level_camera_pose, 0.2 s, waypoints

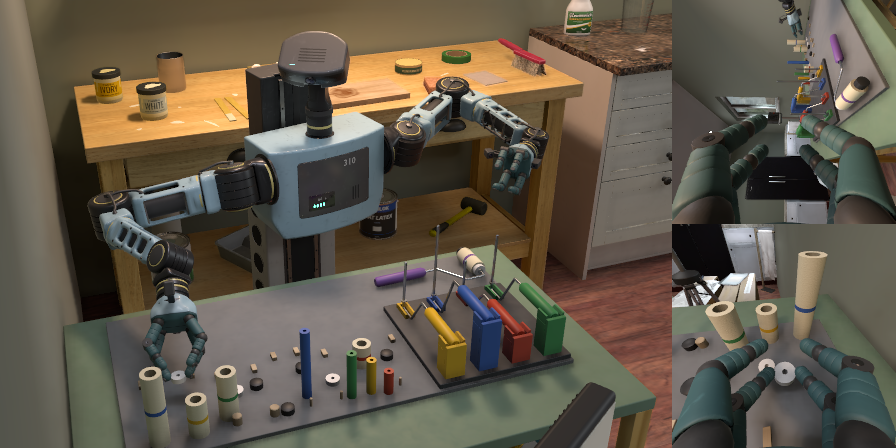R -289 872 1142, 17 46 -87, -98 0 -18, 32, tips 19 -24 131, 19 24 131, -19 20 135, -19 -18 133. L 379 772 1702, -48 1 -88, -1 100 1, 34, tips 18 26 131, 19 -25 130, -19 -25 131, -19 25 131. Base. Camera 950, -1 46 89, 100 1 0
R428718535517546413402500482032t500500500i500500500m500500500r500500500 L595693676452501412499600501034t500500500i500500500m500500500r500500500 B500500500

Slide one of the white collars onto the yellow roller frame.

R442712543522546414403500476032i500499500m500490498r500510497 L595693676452501412499600501035
